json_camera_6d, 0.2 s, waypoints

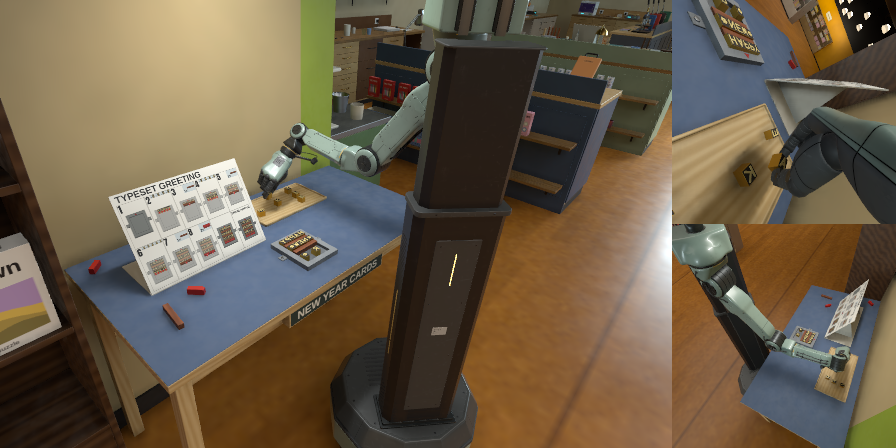R -265 -121 1673, -41 70 59, -43 42 -80, 8, tips 20 38 148, 21 77 150, 8 53 79, -13 49 71. Base. Camera 835, 4 -86 -51
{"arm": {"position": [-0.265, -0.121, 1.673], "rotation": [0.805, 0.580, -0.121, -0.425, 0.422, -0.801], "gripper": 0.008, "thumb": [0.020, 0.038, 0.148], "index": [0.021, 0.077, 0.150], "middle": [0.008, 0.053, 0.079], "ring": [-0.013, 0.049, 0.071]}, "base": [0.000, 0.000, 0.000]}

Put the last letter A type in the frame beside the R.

{"arm": {"position": [-0.249, -0.109, 1.654], "rotation": [0.737, 0.641, -0.213, -0.546, 0.380, -0.747], "gripper": 0.000, "thumb": [0.021, 0.051, 0.145], "index": [0.022, 0.065, 0.146], "middle": [0.008, 0.053, 0.078], "ring": [-0.013, 0.050, 0.069]}, "base": [0.000, 0.000, 0.000]}
